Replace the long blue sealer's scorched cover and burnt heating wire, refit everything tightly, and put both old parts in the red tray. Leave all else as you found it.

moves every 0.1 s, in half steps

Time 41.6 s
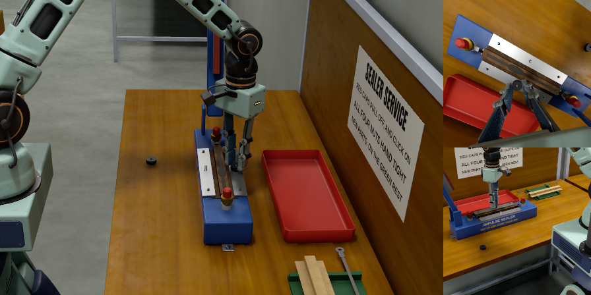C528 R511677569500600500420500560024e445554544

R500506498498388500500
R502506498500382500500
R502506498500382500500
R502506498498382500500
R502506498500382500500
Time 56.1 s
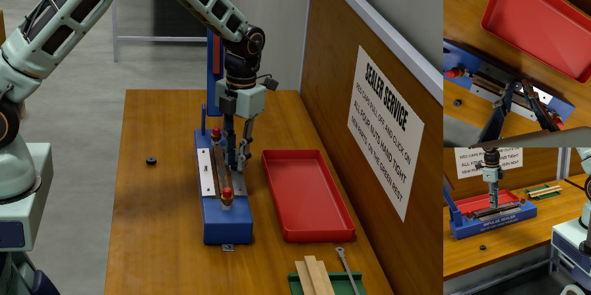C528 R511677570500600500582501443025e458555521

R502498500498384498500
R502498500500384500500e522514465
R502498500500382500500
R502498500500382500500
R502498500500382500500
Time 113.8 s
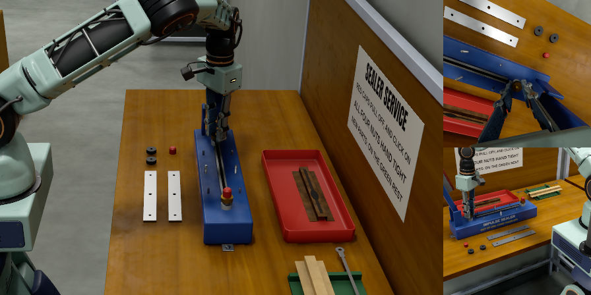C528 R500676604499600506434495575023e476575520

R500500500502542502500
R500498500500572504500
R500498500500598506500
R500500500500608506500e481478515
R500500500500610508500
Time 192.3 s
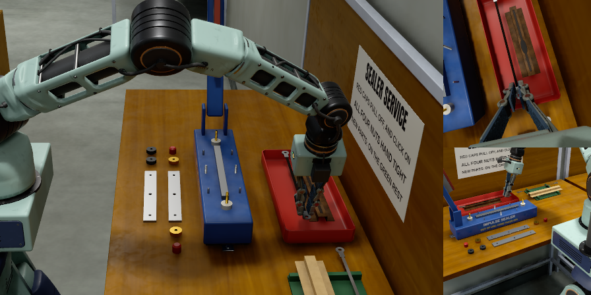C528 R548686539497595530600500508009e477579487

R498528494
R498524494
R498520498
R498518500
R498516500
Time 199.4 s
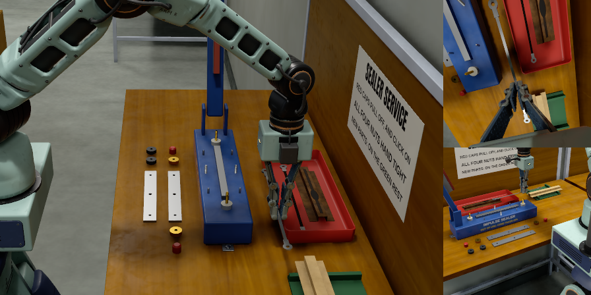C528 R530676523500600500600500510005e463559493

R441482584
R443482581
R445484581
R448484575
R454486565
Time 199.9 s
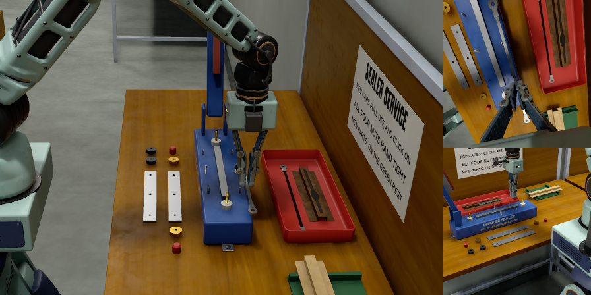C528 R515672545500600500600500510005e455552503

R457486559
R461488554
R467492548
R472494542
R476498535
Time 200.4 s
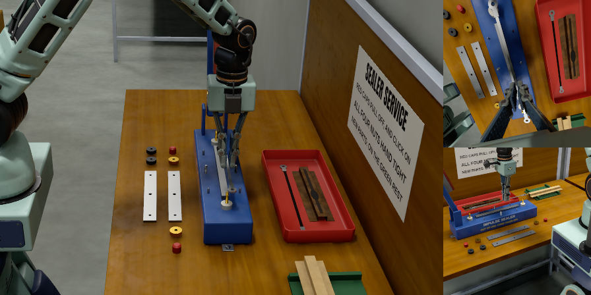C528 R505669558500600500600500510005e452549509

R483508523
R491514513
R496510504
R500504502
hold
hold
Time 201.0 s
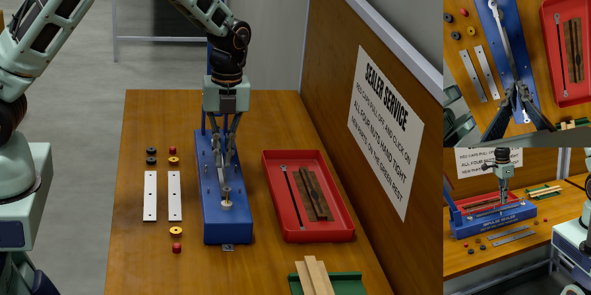C528 R503671560500600500600500510005e452549511

R500502498
R500506498
R500508498
R500508500
R500508500
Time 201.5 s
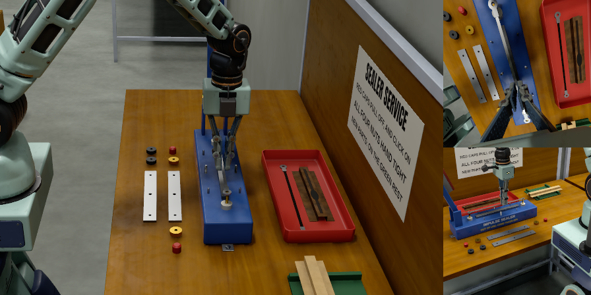C528 R503673560500600500600500510005e453550511

R500510500
R500510500
R500510500
R500508500
hold
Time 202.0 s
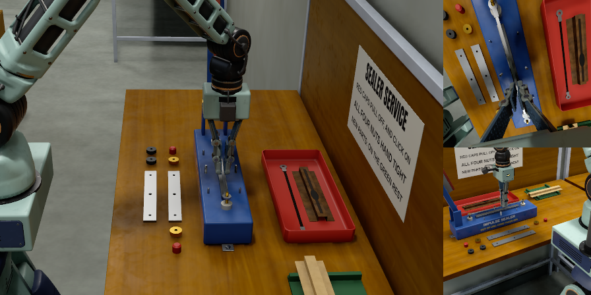C528 R503675560500600500600500510005e454551512

hold
hold
R500504500
R500510500
R500514500
R500514500
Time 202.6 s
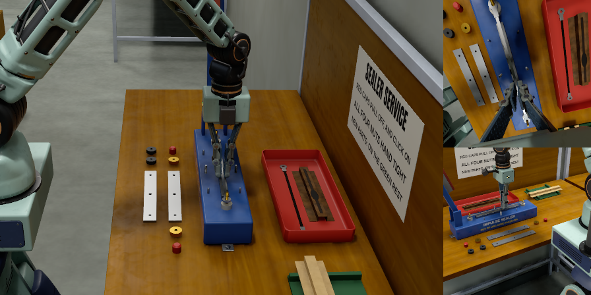C528 R503677560499600500600501510005e455551512

R500510500
R500506500
R500504500
hold
hold
R500504500500500500530
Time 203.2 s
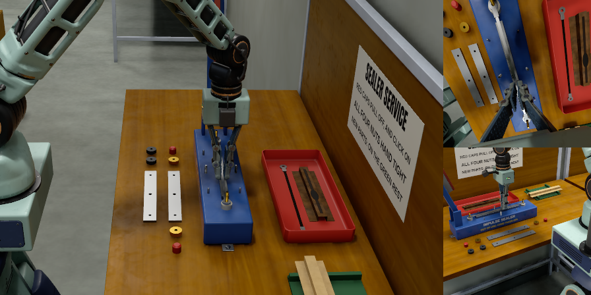C528 R503678560500600500600500510005e456552512

hold
hold
hold
hold
hold
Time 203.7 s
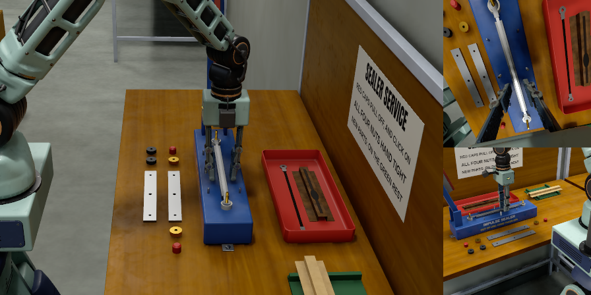C528 R503679560500600500600500510036e456552512

R500490500500498500500
R500476500500496500500
R493468490500490500500
R483470475500478500500
R467484456500468500500e468478464
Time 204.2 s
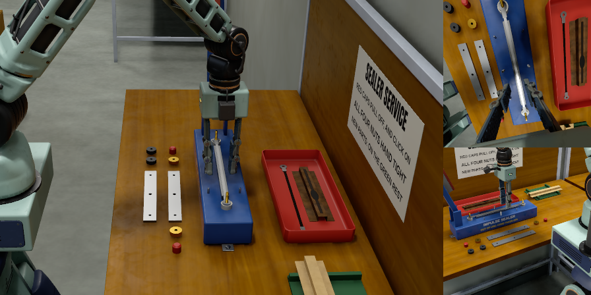C528 R502673558500600500598500519036e452549509

R454502439500464500500
R446514427500460500500
R442518423500460500500
R444518425498462502500
R448520431498462502500
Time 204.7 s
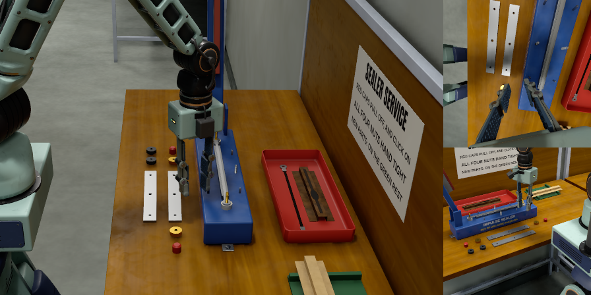C528 R488676539500600500585499552036e440542499

R457528440498464500500
R467538456500466500500
R481542475500472502500
R493542488498480502500
R498530498498486500500
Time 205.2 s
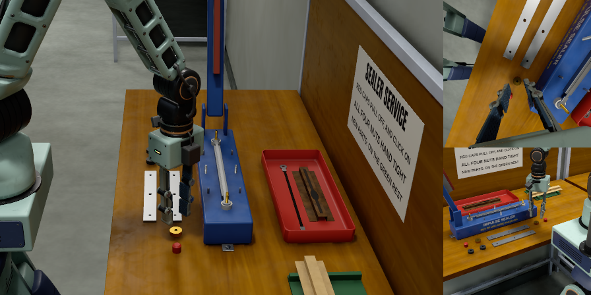C528 R480686528500600500567500574036e442544495

R500514500
hold
hold
hold
R500510500
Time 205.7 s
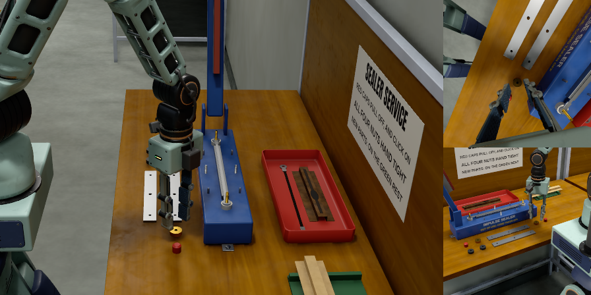C528 R480688528500600500565500576036e443545495

R500522500
R500526500
R500522500
R500518500
R500516500
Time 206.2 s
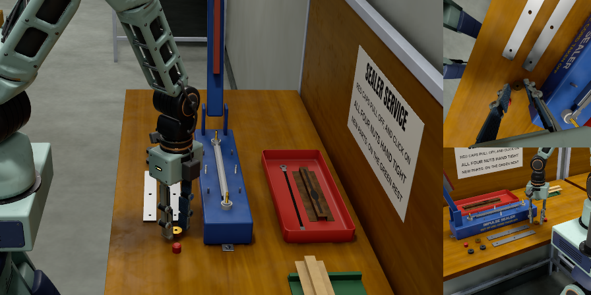C528 R480694528500600500565500576036e449548496

hold
hold
hold
hold
R500500500500500500464
hold
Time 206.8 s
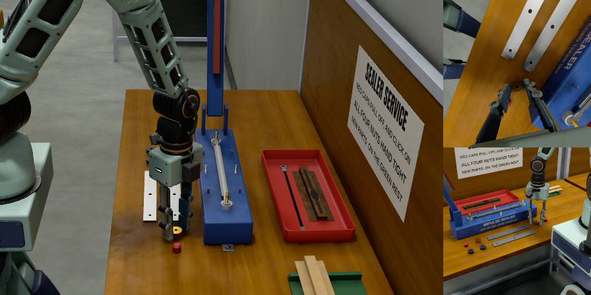C528 R480694529500600500565500576034e449548497

hold
hold
hold
hold
R500498500
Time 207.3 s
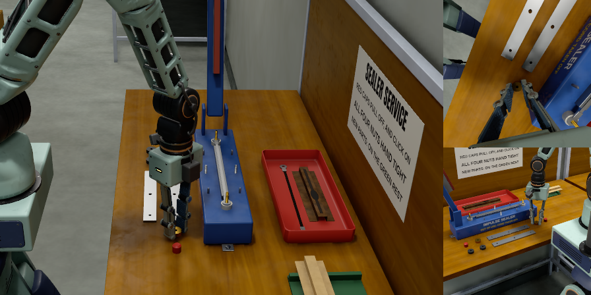C528 R480694529500600500565500576023e449548497

R500488500500496500500
R500474500500490500500
R502460500500482500500
R504452500500476500500
R518444505500470502500
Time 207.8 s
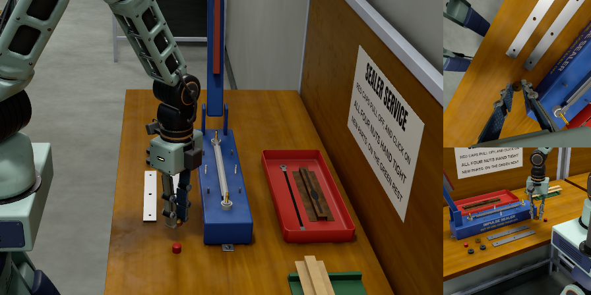C528 R481686529501600500555500584023e443544494

R535442508500464502500
R549448511500462500500
R555458511500464500500
R555464511500468500500
R551466511500472500500
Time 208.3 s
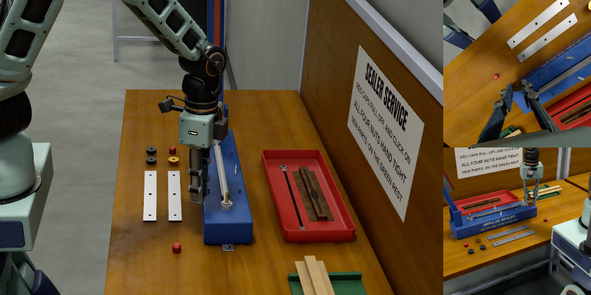C528 R493673531500600500525500597023e442545489

R545468511500474500500
R541472510500476500500
R539478508500476500500
R534484506500478500500
R524498505500482498500
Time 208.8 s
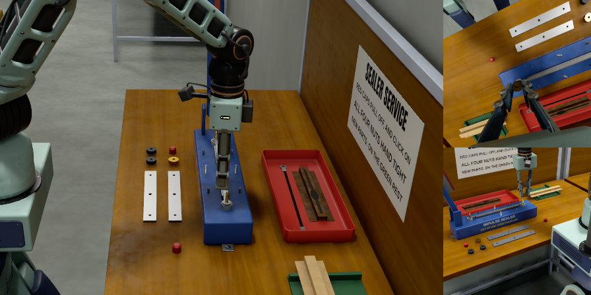C528 R504666534499600500501500600023e447549486

R512512503500486498500
R504518502500492500500
R502516500500496500500
R500510500
hold
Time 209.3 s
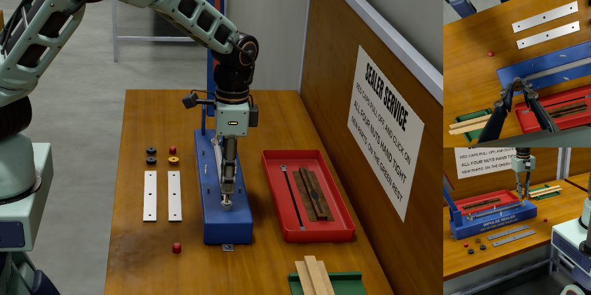C528 R506669534500600500494500600023e451551485

hold
hold
R502500500
hold
R502504500
R502506500
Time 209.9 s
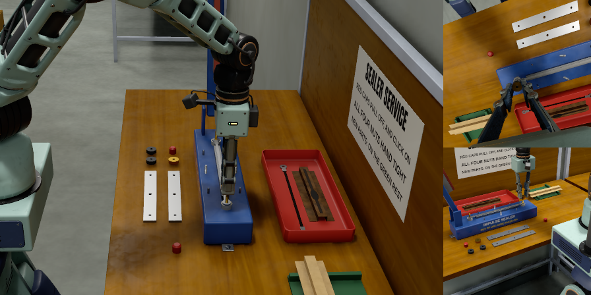C528 R506670534500600500494500600023e451552485

R500508502
R500508500
hold
hold
hold
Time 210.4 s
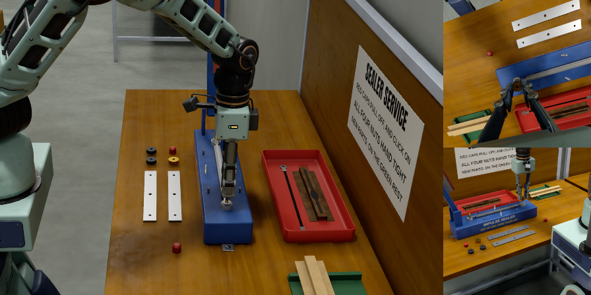C528 R506671534500600500494500600023e452552485

R500508500
R500516500
R500518500
R500516500500504500500
R500510500500518500500
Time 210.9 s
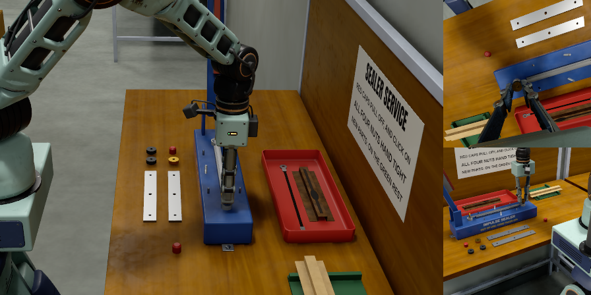C528 R506675534500600500497500600023e454554485

R500504500500540500500
R500500500500574500500
R500500500500602498500e490484529
R500500500500614498500
R502500500500616500500
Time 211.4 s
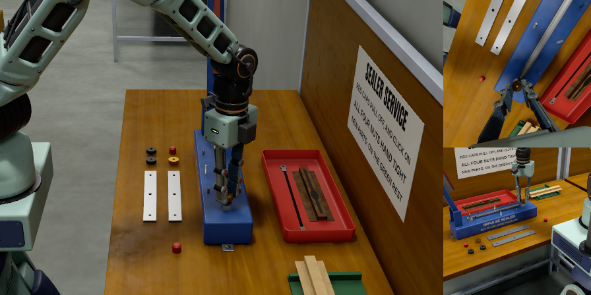C528 R506675534500600500572500570023e452550492

R502500500500616500500
R502500500502616498500
R502500500500616498500
R502500500500616498500
R502500500500616498500
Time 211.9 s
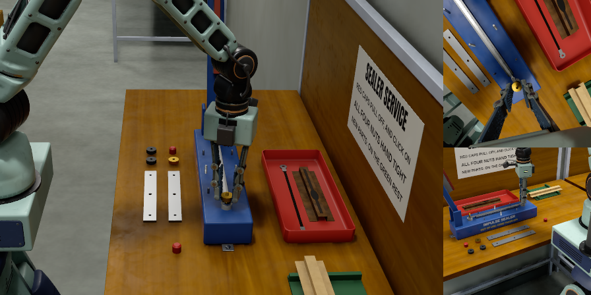C528 R506675534500600500595500467023e449547502

R502500500500616498500
R502500500500616498500
R502500500500618498500
R502500500500616498500
R502498500500618498500
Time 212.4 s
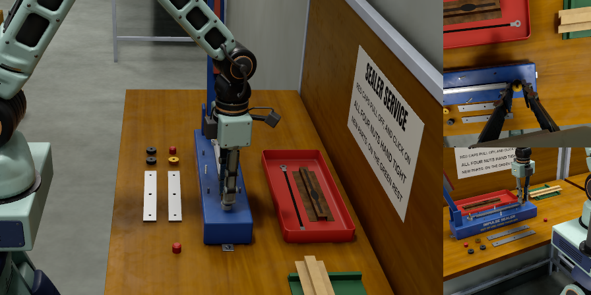C528 R506676534500600500514500401023e446545510

R502498500500616498500
R502498498500616498500
R502498498500616498500
R502498498500616498500
R502498498500616498500
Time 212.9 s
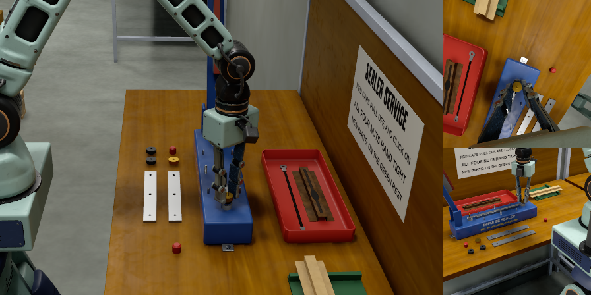C528 R506676534500600500418500442023e444545518

R502498498500618498500
R502498498500618498500
R502498498500616498500
R502498498500616498500
R502500498500618498500
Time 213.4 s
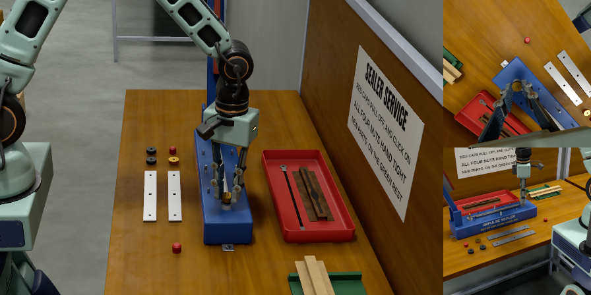C528 R506676534500600500412500547023e443545525

R500500498500616498500e493502518
R500500498500610498500
R500498498500568498500
R500498498500526500500
hold
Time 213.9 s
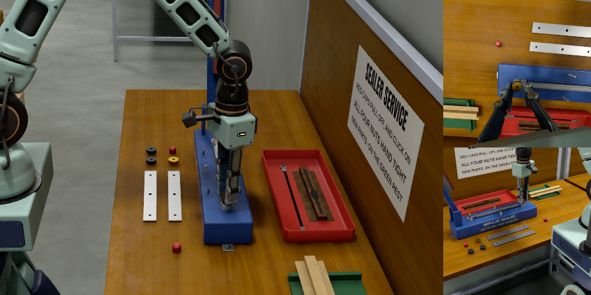C528 R506676534500600500458500591023e442546529

hold
R500498500500480500510
R500498500500456500500
R500498500500424500500
R500500500500398500500
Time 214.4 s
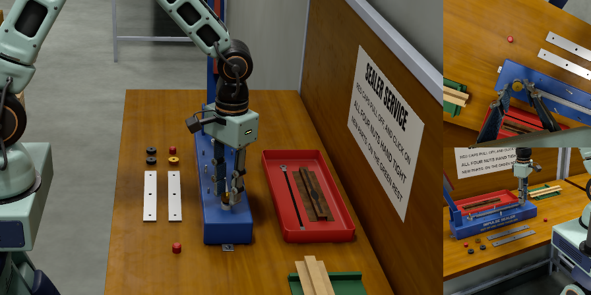C528 R506676534500600500424500565033e442545527

R500500500500386500500
R500500500500382500500
R500500500500382500500
R500500500498384500500
R500500500498382500500
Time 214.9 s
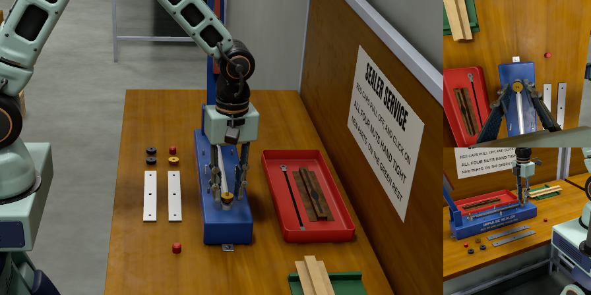C528 R506675534500600500408500462033e444545520

R500500500500382500500
R500500500500384500500
R498500500500384500500
R498500500500384500500
R500502500500384500500
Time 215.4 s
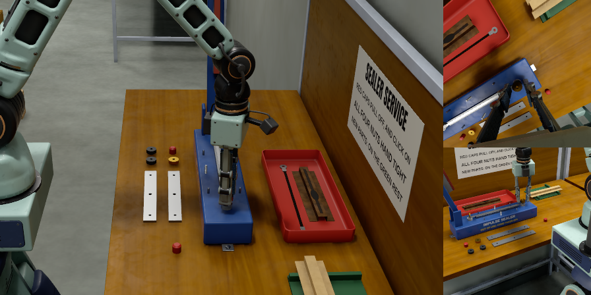C528 R506675534500600500492500400033e445545513

R500502500498382500500
R500500500498384500500
R500498500500384500500e510506465
R500500500500382502500
R502500500500386500500
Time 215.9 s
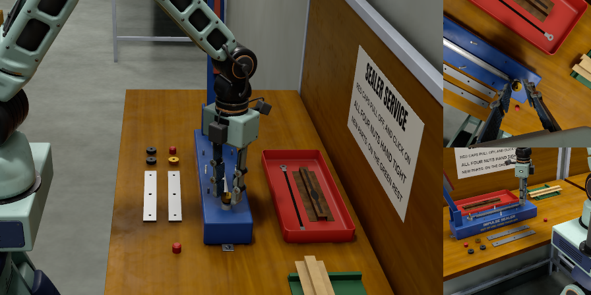C528 R506675534500600500586500449033e448546505

R500500500500384500500
R498500498498384500500
R500502500498382500500
R500502502500386500500
R500500500500384500500
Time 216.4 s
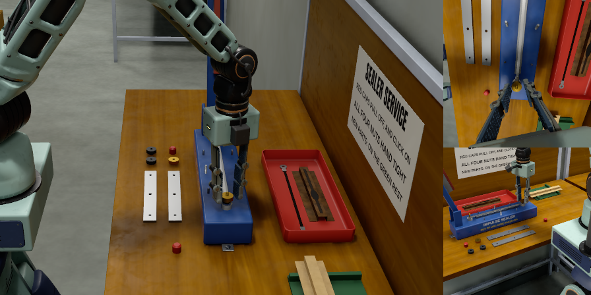C528 R506675534500600500585500553033e450548497

R500500498500384500500e514518457
R500500500500382502500
R500500500500382502500
R500502500500392500500
R500502500500434500500
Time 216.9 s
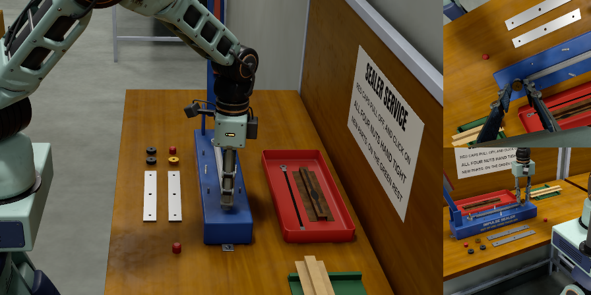C528 R506675534500600500498500600033e454553486

R500500500500476500500
hold
hold
R500500500500520500467
R500500500500544500500
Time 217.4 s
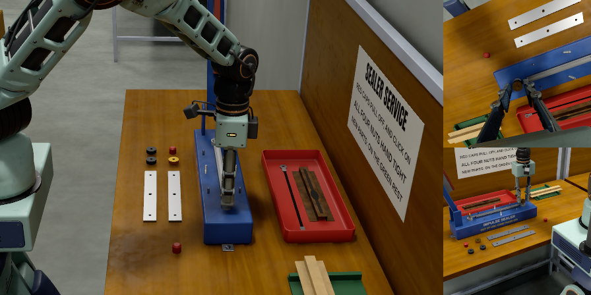C528 R506675534500600500504500600029e454554485

R500500502500574500500
R500500500500602500500
R500500500500614498500
R500500500500616498500
R500500500500616500500
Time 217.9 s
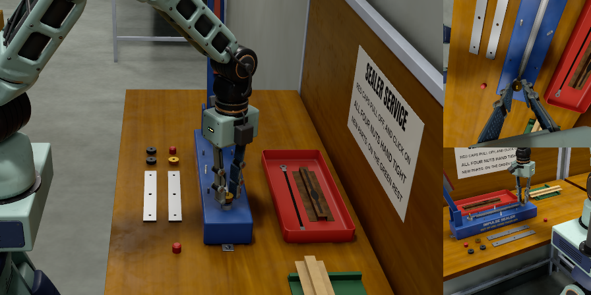C528 R506675534500600500585500552024e451549495

R500500500500618500500
R502500500500616500500
R502500500500616500500
R502500500500618498500
R502500500500616498500
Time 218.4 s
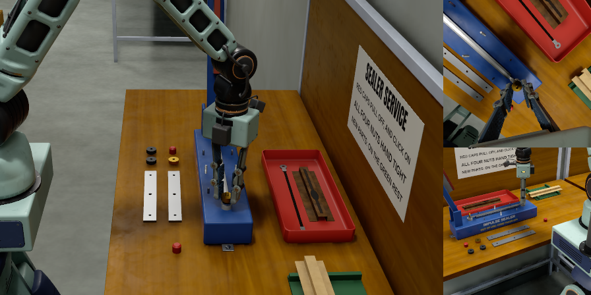C528 R506676534500600500585500448024e448546504

R502500500500616498500
R502500500500618498500
R502500500500618498500
R502500500500616498500
R502500500500614498500
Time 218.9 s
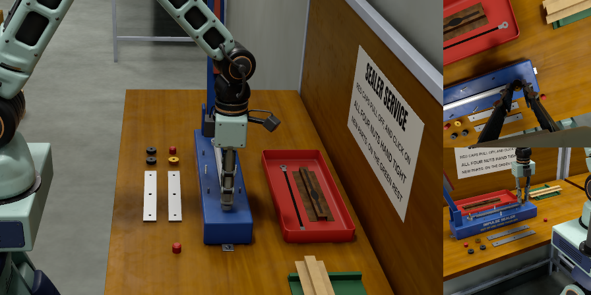C528 R506676534500600500491500400024e446545512

R502500500500616500500
R502500500502616500500
R502500500500618498500e495498518
R502500500500616498500
R502500498502618500500
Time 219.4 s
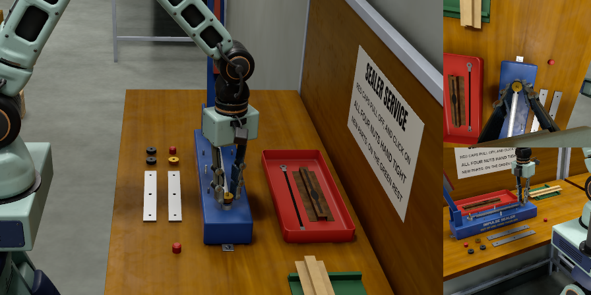C528 R506676534500600500407500462024e444545518

R502500498502616500500
R502500498500618498500
R502500500498616500500
R502500500500616500500
R500500500500616500500
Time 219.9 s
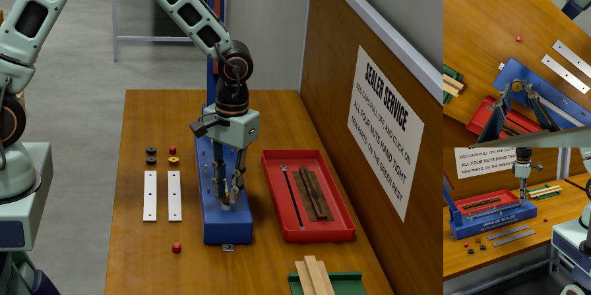C528 R506676534500600500424500565024e443545526

R500500500500610500500
R500500500500570500500
hold
hold
R500500500500500500500
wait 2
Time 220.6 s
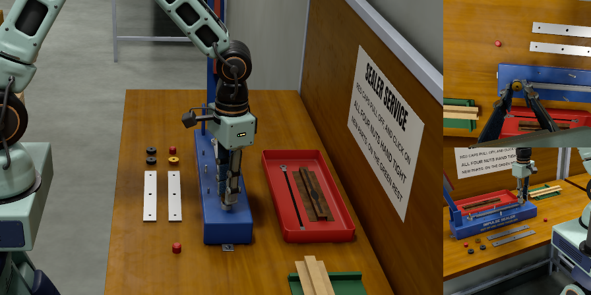C528 R506676534500600500457500591024e442546530

R500500500500480500510
R500498500500456500509
R500498500500426500500
R500500500498398500500
R500500500498386500500
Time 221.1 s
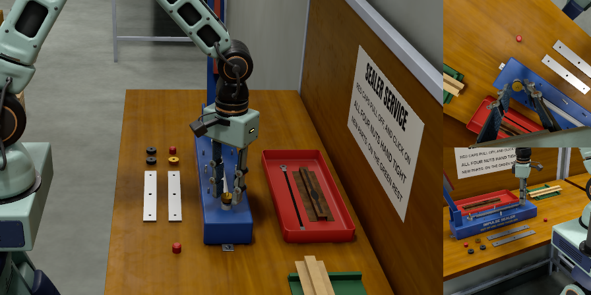C528 R506676534500600500412500547034e442545526

R500500500500384500500
R500500500500384500500
R500500500500384500500
R500500500500384500500
R500500498500384500500
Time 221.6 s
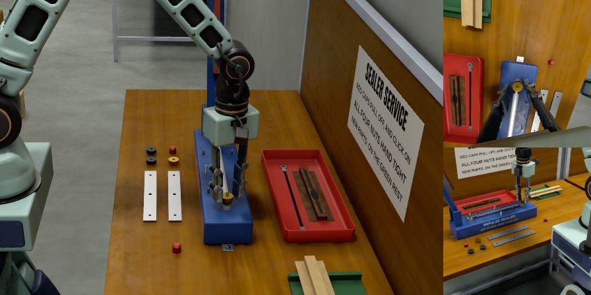C528 R506676534500600500418500442033e444545519

R500500500500382500500
R500500500498384500500
R500500500498384500500
R500500500500386500500e510504467
R500500500500382502500
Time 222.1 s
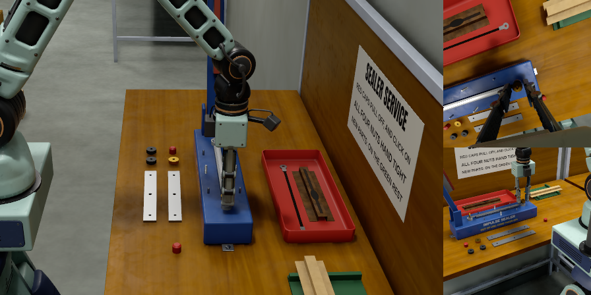C528 R506676534500600500514500401033e446545512

R500500500500382500500
R500500500500382500500
R500500500498384500500
R500502500498384500500
R500502500500384500500
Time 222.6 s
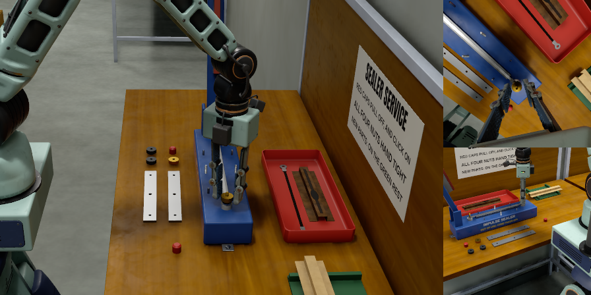C528 R506676534500600500595500468033e448546504

R500500500500384500500
R500500500500382500500
R500500500498384500500e514514459
R500500500498386500500
R500500500500384502500
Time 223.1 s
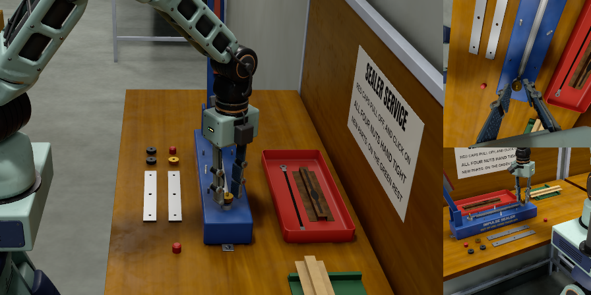C528 R506675534500600500572500570033e451549494

R500500500500382502500
R500502498500382500500
R498502500500392500500
R498502500500434500500
R500500500500476500500
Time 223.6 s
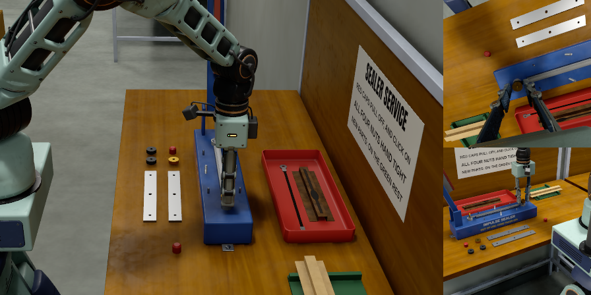C528 R506676534500600500494500600033e454554485

R500500500
hold
R500500500500504500467
R500500502500520500500
R500500502500542500500
